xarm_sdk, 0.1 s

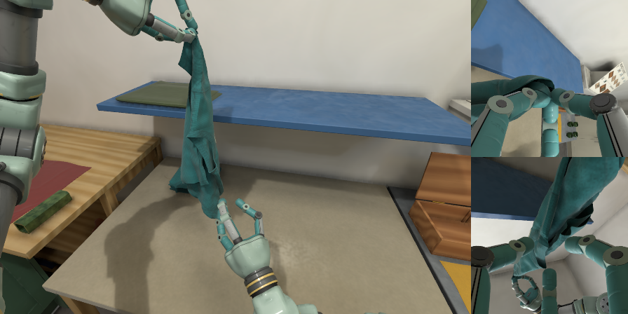R 471 133 246, 75 59 29, -62 78 0, 41, tips 0 -28 147, 25 14 146, -24 14 146. L 560 229 599, 75 -52 -41, 34 -24 91, 0, tips 0 10 144, 5 -5 142, -5 -2 141. Base. Head 14 32. Camera 113 24 619, 82 21 -53, 25 -97 0
right.set_servo_cartesian([471.4, 132.8, 246.4, -0.5, 73.0, 37.9])
right.set_gripper_position(243)
right.move_thumb(0.0, -28.3, 146.8)
right.move_index(24.9, 13.9, 146.5)
right.move_middle(-24.4, 14.1, 146.4)
left.set_servo_cartesian([560.2, 229.1, 599.3, 114.5, 0.1, 55.0])
left.set_gripper_position(0)
left.move_thumb(0.0, 10.1, 144.0)
left.move_index(5.0, -4.8, 142.2)
left.move_middle(-4.8, -1.7, 141.4)
base.move(0.0, 0.0, 0.0)
head.move(14.4, 31.5)

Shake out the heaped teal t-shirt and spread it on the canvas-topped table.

right.set_servo_cartesian([476.4, 151.3, 247.1, -0.1, 71.9, 37.0])
right.set_gripper_position(245)
right.move_thumb(0.0, -28.5, 146.9)
right.move_index(25.3, 14.0, 146.6)
right.move_middle(-24.4, 14.1, 146.5)
left.set_servo_cartesian([560.2, 229.0, 599.4, 114.4, 0.1, 55.0])
left.set_gripper_position(83)
left.move_thumb(0.0, -9.3, 131.6)
left.move_index(-16.3, 9.0, 124.4)
left.move_middle(15.4, 9.0, 124.8)
base.move(0.1, 0.0, 0.0)
